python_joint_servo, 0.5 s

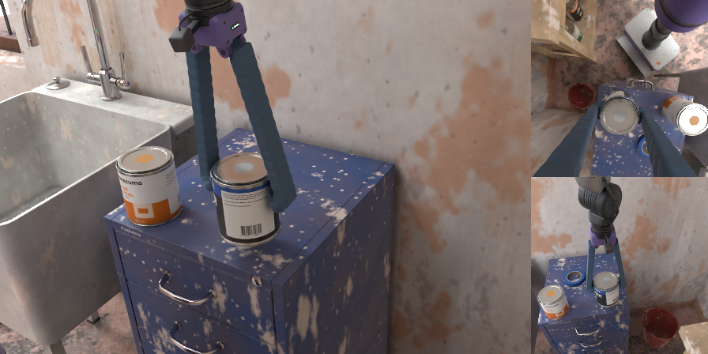R joints 78 26 129 14 19 -46, 176 -544 127, 10 -10 -99, 71 70 0, 111. Torso joints 211. Camera -664 -446 630, 86 -13 -50, -19 -98 -7
arm.servo_j([1.365, 0.448, 2.246, 0.242, 0.340, -0.796])
arm.gripper.move(0.111)
torso.move(0.211)

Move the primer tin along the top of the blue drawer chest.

arm.servo_j([1.199, 0.493, 2.134, 0.153, 0.391, -0.544])
arm.gripper.move(0.090)
